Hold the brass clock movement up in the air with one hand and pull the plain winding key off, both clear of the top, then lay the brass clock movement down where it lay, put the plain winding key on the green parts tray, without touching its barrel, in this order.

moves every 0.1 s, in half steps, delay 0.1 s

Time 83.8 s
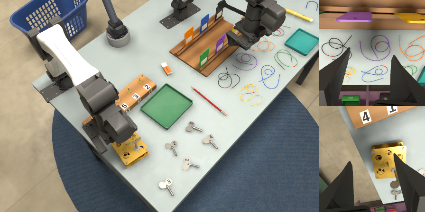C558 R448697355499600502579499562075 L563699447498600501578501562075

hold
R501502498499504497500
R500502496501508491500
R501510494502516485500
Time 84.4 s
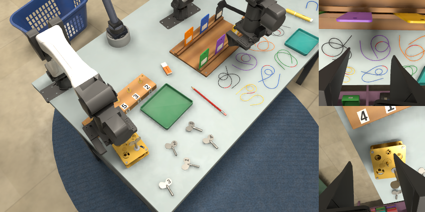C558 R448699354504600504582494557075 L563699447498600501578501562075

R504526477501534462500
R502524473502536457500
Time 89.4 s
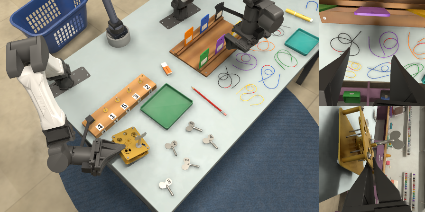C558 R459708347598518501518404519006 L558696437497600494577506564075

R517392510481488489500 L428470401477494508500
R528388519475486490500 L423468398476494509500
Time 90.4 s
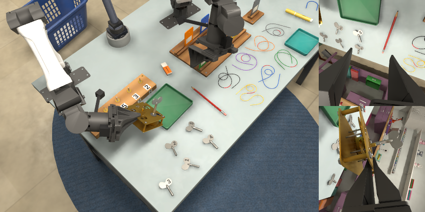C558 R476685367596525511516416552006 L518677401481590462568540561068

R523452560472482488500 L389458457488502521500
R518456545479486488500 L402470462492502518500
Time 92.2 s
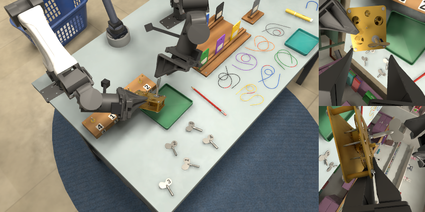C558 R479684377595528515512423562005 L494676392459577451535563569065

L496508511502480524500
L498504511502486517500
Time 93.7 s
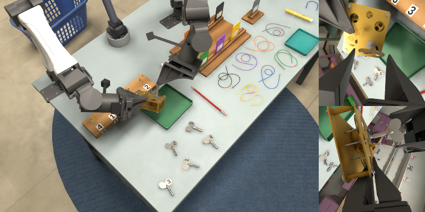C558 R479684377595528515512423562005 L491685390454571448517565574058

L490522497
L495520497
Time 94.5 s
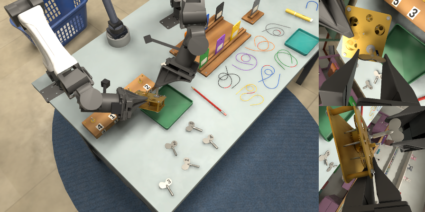C558 R480684377595528515512423562005 L490686389453571447516565574044

L497518501505500499490
L497518501505500499490
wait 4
R505470487487504490500 L492504491499502502500
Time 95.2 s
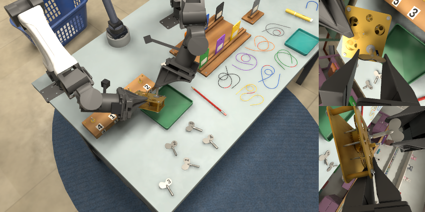C558 R479684377595528515513423562005 L489686389453571447516565574044

R502486469486512496500 L485494482496504507500
R504486470483512497500 L487490486497506510500
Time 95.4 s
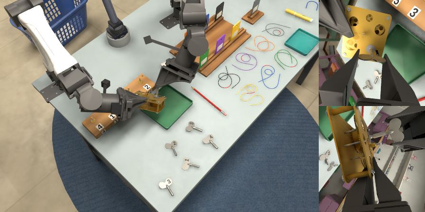C558 R479685375595529512516424563006 L489687388453571447516566574044

L493480496497508510500
L493466505494506506500
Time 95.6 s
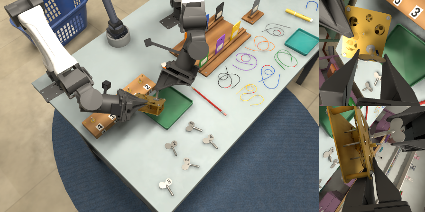C558 R479686374595531510517425564005 L490688387452571448516565574044

R505474484491504492500 L486458513492502502500
L486454513490500501500
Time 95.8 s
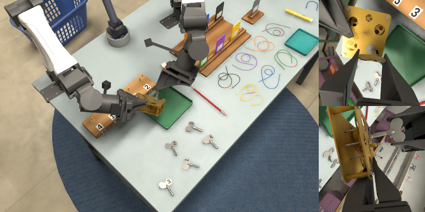C558 R479686374595531510517425564005 L489687387452571448516565574044

L488452514489500498500
L490452513492504502500
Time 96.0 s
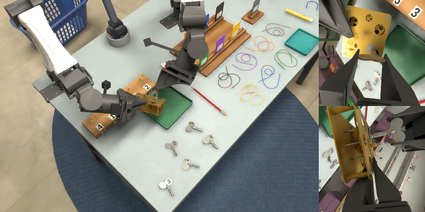C558 R479686375595530511517425564005 L489687388453571447516565574044

L496452511493508508500
L496454514494510510500
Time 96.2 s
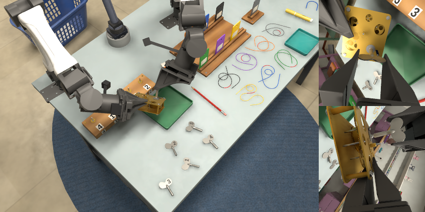C558 R479686375595530512516425564005 L490687388454571447516565574044

L495456516496510511500
R504478477 L493450519493508508500
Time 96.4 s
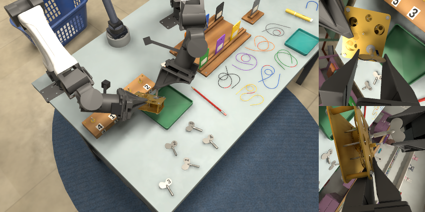C558 R479685376595529513515424563005 L490687389453571448516565575044

L491442523491504504500
L490440525489502503500
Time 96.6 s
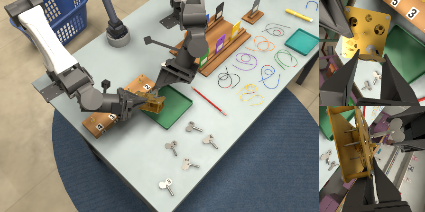C558 R479685376595529513515424563005 L490686389453571448516565574044

L492440526490500501500
L494436522490504506500
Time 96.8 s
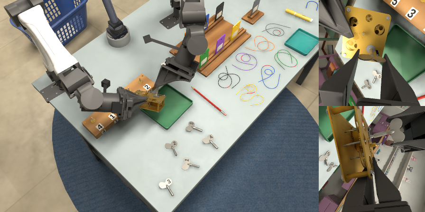C558 R479685377595529514513424563005 L490685390454572447516565575044

L501432519489508507500
L497430517488510509500
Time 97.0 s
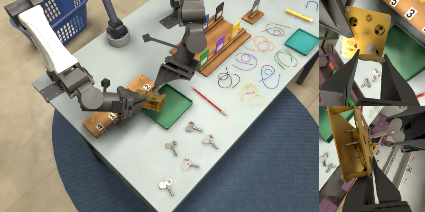C558 R479685377595528515513423563005 L490685390455572447516564575044

L498430515
hold
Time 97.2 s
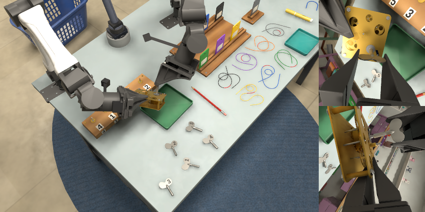C558 R479684378595528516512423563005 L490685391455572448516564575044

hold
L497440501492506507500
L498446492494504506500
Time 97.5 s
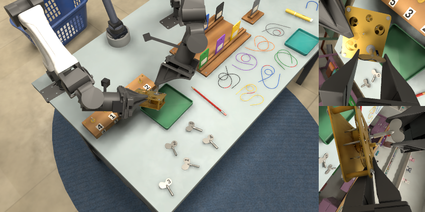C558 R479684378595528516512423563005 L490685391455572448516564575044

L497450489
L496450491
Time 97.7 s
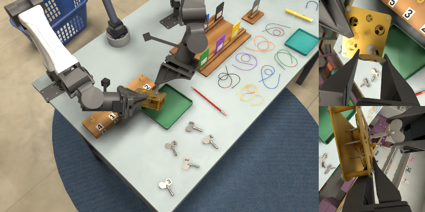C558 R480684378595528516512423563005 L490684391455574450516562577044

L497440494481504505500
L499432495477502503500
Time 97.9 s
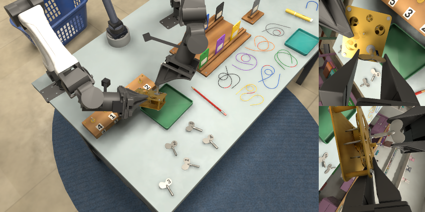C558 R480684377595528516512423563005 L490684390455574450516561577044

L498434496481504505500
L495440501488506509500
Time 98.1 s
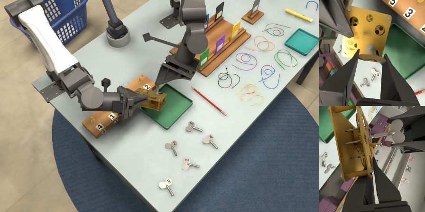C558 R480684377595528515512423563005 L491684390456574449516562577044

L494442506491506511500
L497444510493506512500
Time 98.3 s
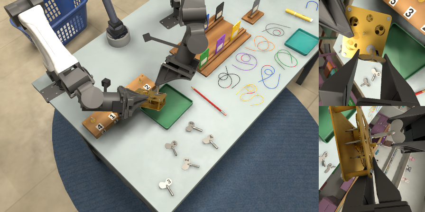C558 R480684377595527516512423563005 L491684390455574450516562577044

L500436507488506509500
L505426507481504505500
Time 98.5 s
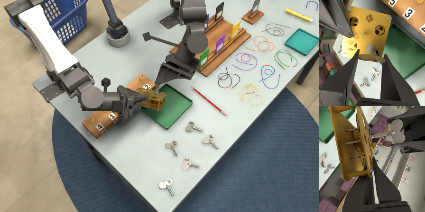C558 R480684378595527516512423562005 L491684391455574450516561577044

L508422507476502505500
L508420507475502504500
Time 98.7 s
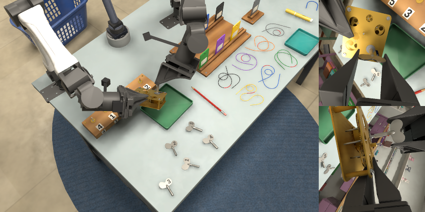C558 R480684378595527516511423562005 L491683391455574450517562577044

L505422512481504505500
L504426516488506509500
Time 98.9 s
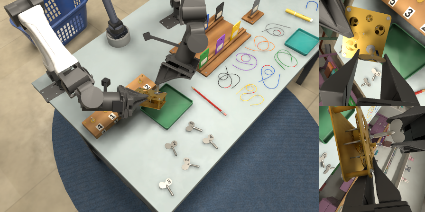C558 R480683378595527516511423563005 L491683391455574449517563576044

L502428520493506512500
L501430522493506512500
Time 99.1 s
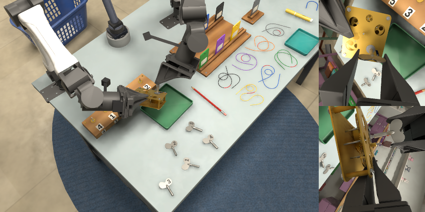C558 R480683378595527517511423563005 L491683391455574450517562577044

L505424519488504509500
L508414518481502505500
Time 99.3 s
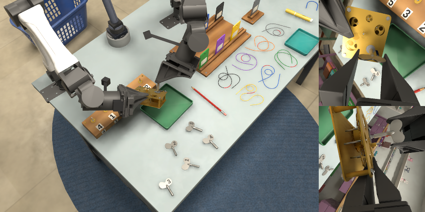C558 R480683379595526518510422562005 L491683392455574451516561577044

L508414518479502504500
L508416518
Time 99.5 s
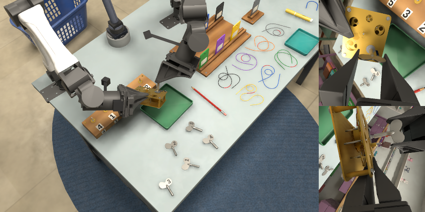C558 R480683379595526518509423562005 L491682392455574450517562577044

hold
L507420516
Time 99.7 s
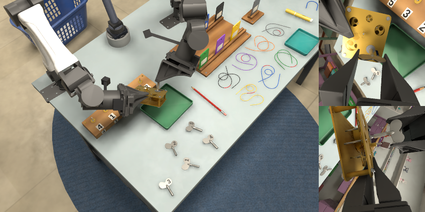C558 R480682379595525518509423563005 L491682392455574449517562576044

L504418516483504506500
L495412520486504508500
L482402524491504511500
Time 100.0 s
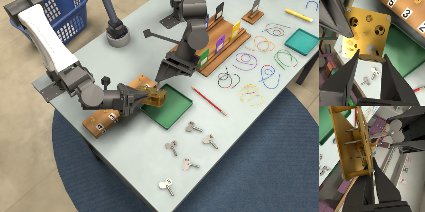C558 R480682379595525518509423563005 L491682392455574450517562577044

L474398529495504513500
L471400527492506514500
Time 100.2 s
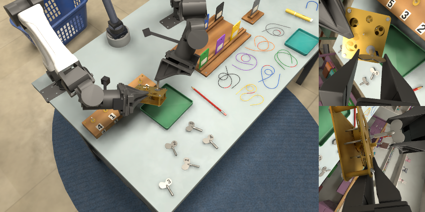C558 R480682380595524520507422562006 L490681394455575452515559579044

L475404523486504513500
R498512439483526506490 L482408520482500511500
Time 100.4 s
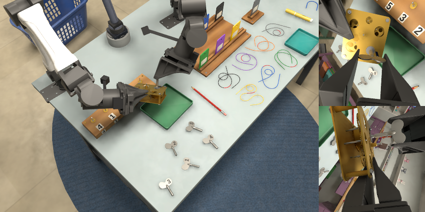C558 R480681380595524520506422562006 L489680394455576453515558580044

L483416518484504512500
R498514439 L482424520488510514500
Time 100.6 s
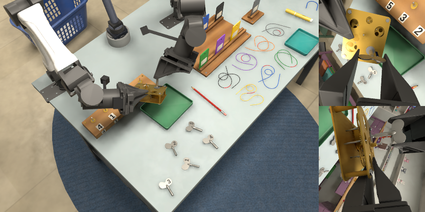C558 R480681380595524521506422562005 L490680394457576452513558580044

L479424520490514513500
L481422521490516513500
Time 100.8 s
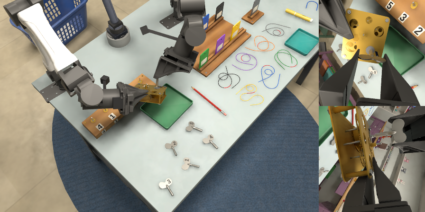C558 R480681380595524520506422562005 L490679395456576453515558580044

L484418521486512513500
R499514442 L487416515481506510500
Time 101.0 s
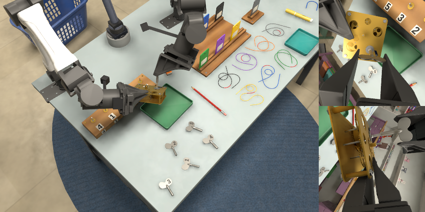C558 R480682379595525518509423563005 L489677396455576454516558580044

L492432509481498505500
L498452503487494506500
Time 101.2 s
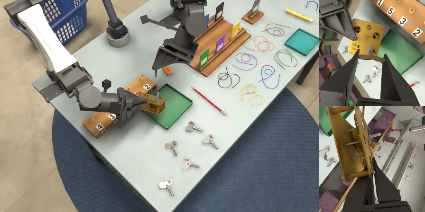C558 R480685374595530508518426565005 L489669397454572448516564575044

L497472505495494509500
R501482494494500494500 L494486510502500508500
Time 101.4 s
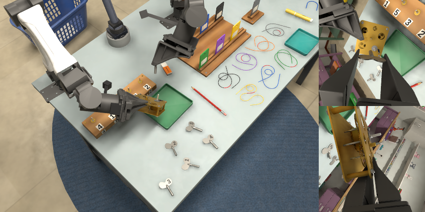C558 R480685373595530508518426565005 L489667397454570446513566574044

L498496508506504506500
L499502506503508502500
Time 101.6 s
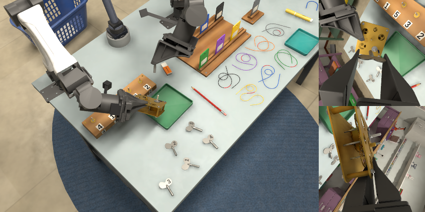C558 R479686373595531507520426564005 L488667397453571447512565575044

L503486499495506497500
L506472497488502493500
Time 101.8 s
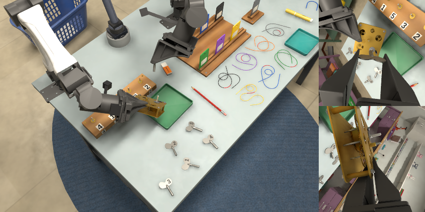C558 R479686373595532506521426564005 L488667398452571449515564575044

L507476500491496495500
L510486503496492500500
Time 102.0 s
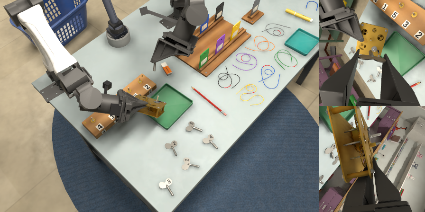C558 R479686373595532506521426564005 L488666398453571448516565574044

hold
hold
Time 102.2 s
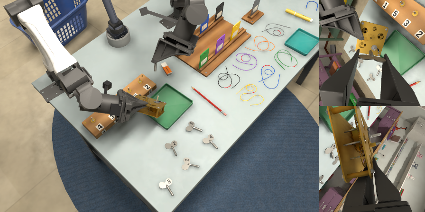C558 R479686373595532506521426564005 L489666398454571447514565575044

hold
hold
R505484496496494491500 L505488503
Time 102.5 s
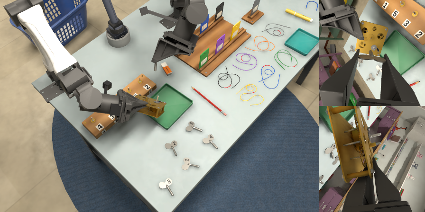C558 R479686373595532506521426564005 L489666398454571447514565575044

R503492495499492490500 L507492504498498499500
R503490495501488487500 L507498504500498496500
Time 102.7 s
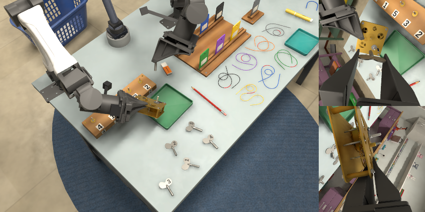C558 R479688372594533507521425563005 L489666398454571447514565575044

R502476497499488481500 L509508505501500491500
R500468488499494478500 L507526500497504485500
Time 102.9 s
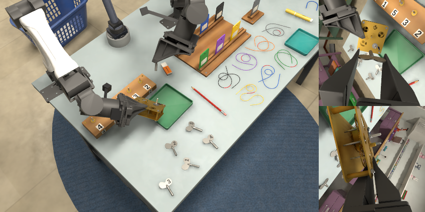C558 R479690372594532509520424562005 L490667399456572447515564575044

R493464475501504478500 L507544492497510477500
R486460457503516479500 L504566489495516469500
